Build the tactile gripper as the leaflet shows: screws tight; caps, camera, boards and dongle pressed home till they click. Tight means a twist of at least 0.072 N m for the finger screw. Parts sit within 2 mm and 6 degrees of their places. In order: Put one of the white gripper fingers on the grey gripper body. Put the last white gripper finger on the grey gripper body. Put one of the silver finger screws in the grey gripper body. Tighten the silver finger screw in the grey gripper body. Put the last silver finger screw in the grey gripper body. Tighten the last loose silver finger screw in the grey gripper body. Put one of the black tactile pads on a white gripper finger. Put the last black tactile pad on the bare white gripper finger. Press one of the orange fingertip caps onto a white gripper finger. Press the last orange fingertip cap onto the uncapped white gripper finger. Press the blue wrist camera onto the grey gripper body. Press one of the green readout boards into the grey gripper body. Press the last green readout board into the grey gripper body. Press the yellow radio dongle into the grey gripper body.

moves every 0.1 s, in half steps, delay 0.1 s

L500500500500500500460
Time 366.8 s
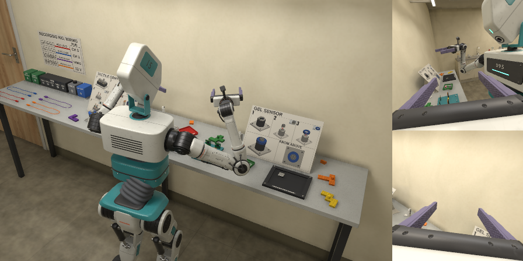C531 R543686670510507599599487491128e557753590 L446707696579507439439497421128e355752696

L501506508500498500460
L502514521501496502460
L504528544502488504500
L508544569505478507500
L511556587508464514460
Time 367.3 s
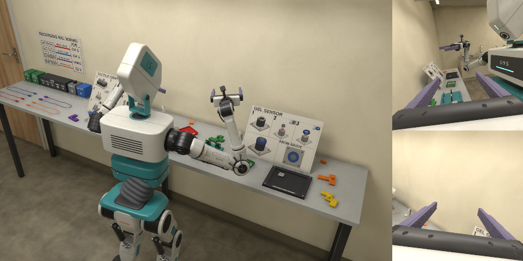C531 R543686670510507599599487491128e557753590 L447713705584510446446497416091e354752696

L512560595510448519460
L509556592508436525460
L507552586507432527500
L504548581504430529500
L503546577501430528500
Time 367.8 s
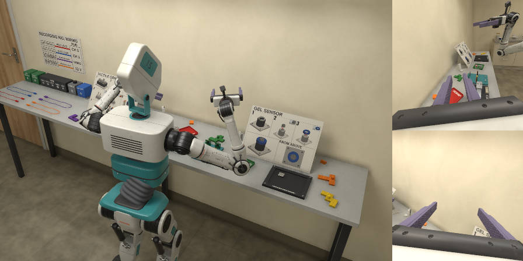C531 R543686670510507599599487491128e557753590 L450728729594534500501497400033e339748691

L498542572496432526500e482470503
L496542571493432525500e509478516
L495542570491430525500
L492540569488430523500
L490540567483430520500
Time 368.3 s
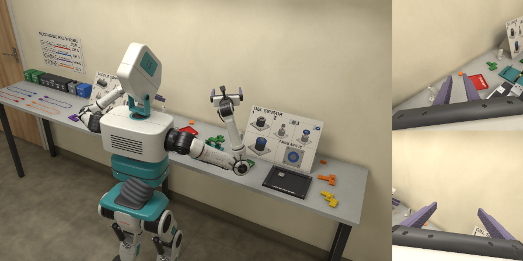C531 R543686670510507599599487491128e557753590 L449740749567556549560498420033e343742696

L491542565480430519500
L490544563479430518500
L490544563478430516500
L491550565475432513500e604464525
L492556569475434508500e591446520
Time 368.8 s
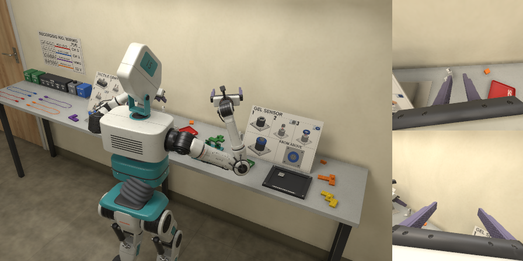C531 R543686670510507599599487491128e557753590 L447752767519575563596499473033e370736705

L495556574480444504500e581450511
L497552575486460502500
L500546561491476499500
L501534539497490499500
L502520519500496500500
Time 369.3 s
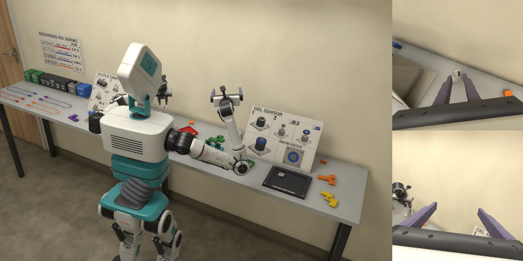C531 R543686670510507599599487491128e557753590 L446765784497583556600500506033e387729706

L501510506
hold
hold
hold
L499510509500502500500
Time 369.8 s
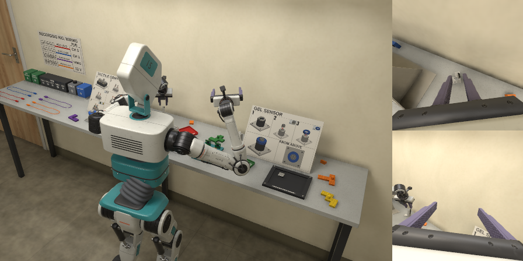C531 R543686670510507599599487491128e557753590 L446766785496583556600500506033e388729705

L499524518
L497540523500502500500
L496548526
L498552525500502500500
L498552520
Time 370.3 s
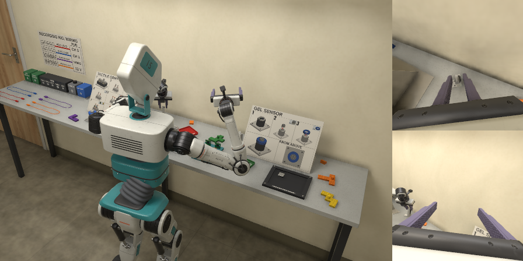C531 R543686670510507599599487491128e557753590 L445777791497583556600500505033e391732704

L499544513
L499532509
L500516504
hold
hold
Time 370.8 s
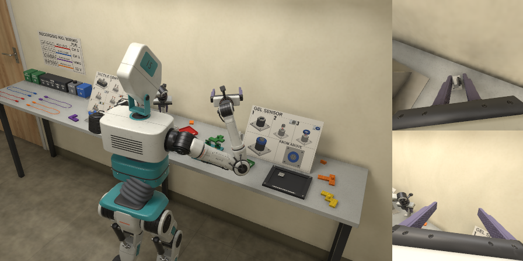C531 R543686670510507599599487491128e557753590 L445784793497583556600500504033e392734704

hold
hold
L500502500500500500467
hold
L500500500
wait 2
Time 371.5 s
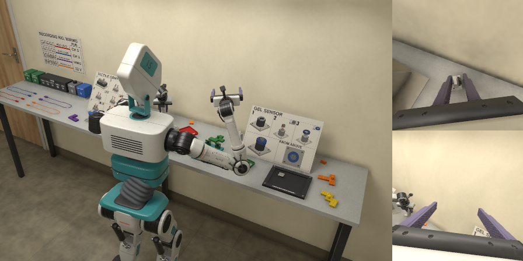C531 R543686670510507599599487491128e557753590 L445784793497583556600500504018e392734704

hold
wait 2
L500492500
L500478500
L501460493
L503444481500502500500
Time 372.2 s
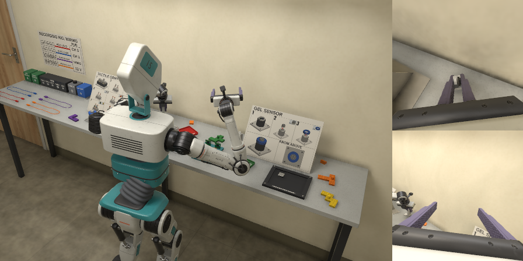C531 R543686670510507599599487491128e557753590 L445780792497583556600500504018e392732704

L505436461500506500500
L509436435500508500500
L514438416500512500500
L516442406498516501500
L517448402496520500500
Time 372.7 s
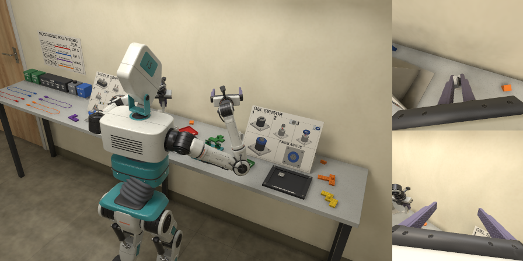C531 R543686670510507599599487491128e557753590 L448763774503582557600500494018e381730706

L517450402497522499500
L518452399498524501500e473482503
L519456396498526501500e477476503
L519458396498526501500e477466503
L518462394498524501500e482452503
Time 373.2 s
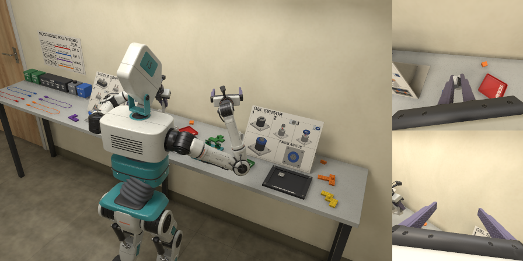C531 R543686670510507599599487491128e557753590 L452750747516582555596500472018e373726707

Re501500502 L519466392496524502500e484438503
L520472389496524502500e491430499
L520480394498520501500e495436498
L519492403497514499500e509446496
L518512414496510500500e516468497
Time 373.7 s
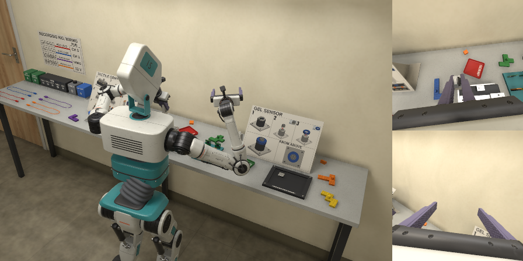C531 R543686670510507599599487491128e557753590 L456743719526582551589500455018e371710707

L514532426498506501500
L510544448
L507544475498502501500
L503532492
L500514500
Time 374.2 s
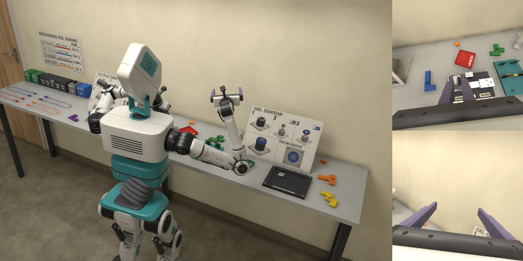C531 R543686670510507599599487491128e557753590 L459753707527583549588500452018e375712707

hold
hold
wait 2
L497506499
L496514500502500499500
L496520500
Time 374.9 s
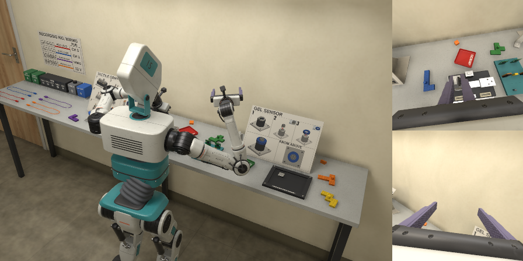C531 R543686670510507599599487491128e557753590 L458755707527583549588500452018e374713707

L498520501
L500518500
L500514500
hold
hold
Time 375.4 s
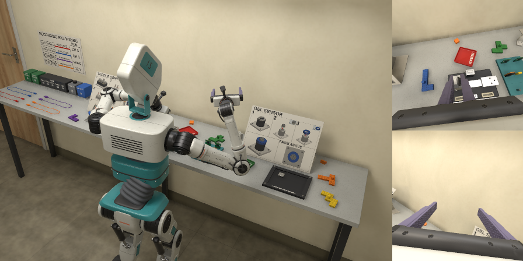C531 R543686670510507599599487491128e557753590 L458759707527583550588500452018e373715707

hold
L500500500500500500515
L500500500500500500512
hold
hold
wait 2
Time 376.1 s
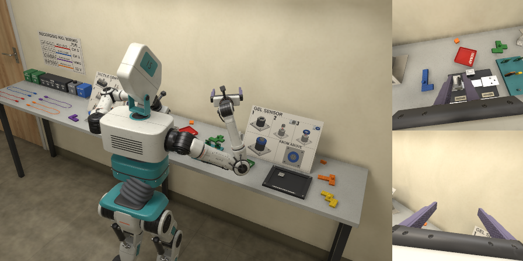C531 R543686670510507599599487491128e557753590 L458759707527583550588500452030e373715707

R504504505500500500460 L499492498
R514512513498502501460 L497478493
R526526526496504502460 L495460489
R538538538494508501500 L492444486e498446494
R540548544490514502460 L487436484e492430491
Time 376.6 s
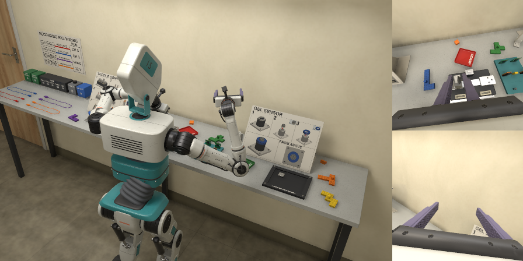C531 R548691675513510599599487489096e555756590 L457751705527582550588500452030e373709707

R539554544487520506460 L480434484e481428486
R534556540483526507467 L467446494498500501500e468448486
R528558536482528508500 L449464509496500502500e444476487
R520556531482528508500 L437484520494500502500
R514556527481528510500 L436500528494500502500
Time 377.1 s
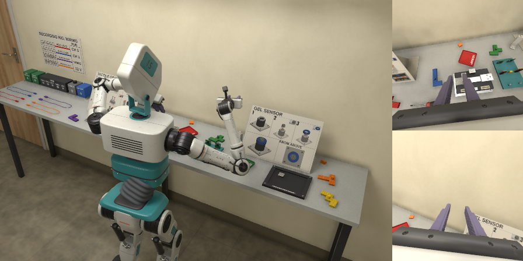C531 R557707686533526591594491468044e557753591 L446739705527584548588500452030e361699703

R512556523481530510500 L437514531495500504500
R510558519481530512500 L440524532495500504500
R506558519484528513500e502476540 L444532531494500502500
R503558518484528513500e507464532 L448534531493498503500
R504560515484528513500e502464536 L450536530493498505500
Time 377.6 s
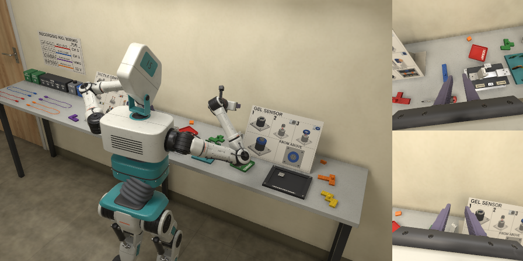C531 R559723692552545573583494445044e558745601 L430745714524587543588500452030e343706699

R504562515485528515500e498472540 L452538531495500504500
R502562514486528517500e497474538 L452538531494500502500
R502560514486528519500e496476537 L451538532494500502500
R504564514486528519500e496480532 L452536529
R506568513488528518500e494482531 L452534529498500501500
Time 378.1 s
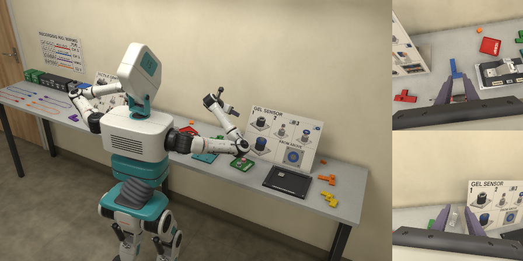C531 R560740695560562550566497425044e558738611 L417755723522589539588499452030e329713692

R506568515490526517500e495484524 L457530527
R512570517492522517500e496486517 L466524523
R517574519495518513500e501486506 L480514513
R525580522496516511500e506484498 L492506506
R526572519497510508500e507482495
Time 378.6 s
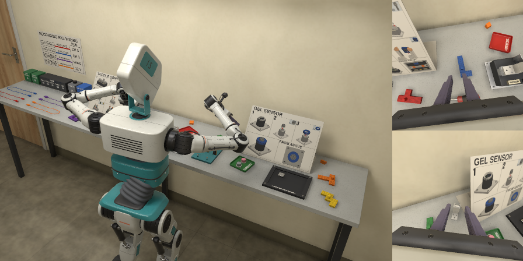C531 R564760700560573533549499413044e557734615 L409761727522590539588499452030e323716687

R519552514500504504500e506486493
R509528507e506488493
R503510503
hold
hold
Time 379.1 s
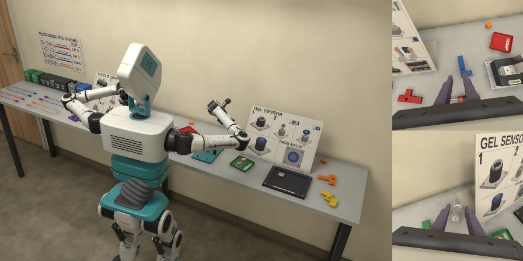C531 R567767702559574531547500412044e558732614 L409761728522590539588500452030e323716687

R500500500
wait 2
R509506505
R519516509
R524530511
R527540512
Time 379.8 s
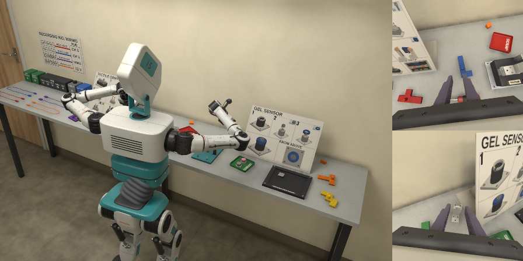C531 R570770704559574531547500412044e558733614 L409761728522590539588500452030e323716687

R524546511
R517546510
R511540506
R509528505
R505514502
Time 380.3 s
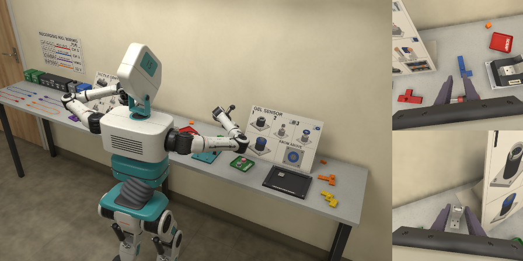C531 R575781706559574531547500412044e557737613 L410761728522590539588500452030e323716687

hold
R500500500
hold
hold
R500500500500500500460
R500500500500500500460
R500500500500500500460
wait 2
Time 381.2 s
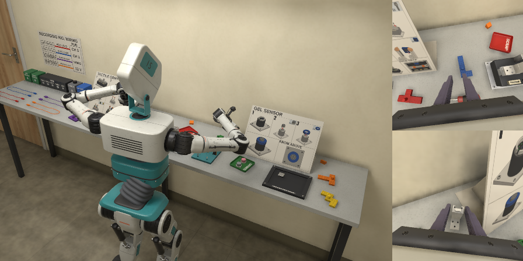C531 R576782706559574531547500412039e557737613 L409761728522590539588500452030e323716687

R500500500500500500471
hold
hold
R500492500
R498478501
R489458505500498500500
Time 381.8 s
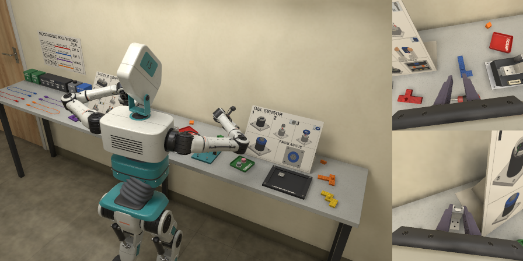C531 R576780706559574532547500412029e558736613 L410761728522590539588500452030e323716687

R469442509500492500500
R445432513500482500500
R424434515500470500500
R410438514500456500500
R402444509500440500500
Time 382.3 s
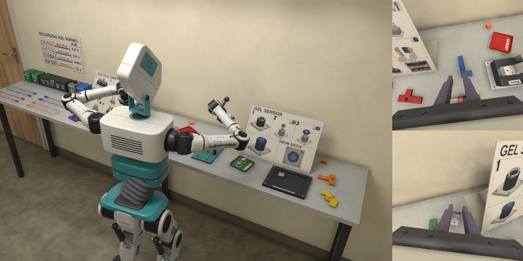C531 R559763710551574544566500425029e558731615 L409761728522590539588500452030e323716687

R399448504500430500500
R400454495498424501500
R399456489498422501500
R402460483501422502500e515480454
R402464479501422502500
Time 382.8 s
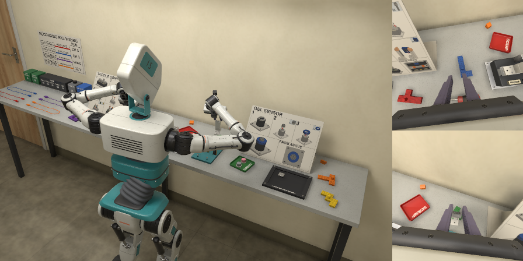C531 R532751708511574566599499484029e562726604 L410761728522590539588499452030e323716687

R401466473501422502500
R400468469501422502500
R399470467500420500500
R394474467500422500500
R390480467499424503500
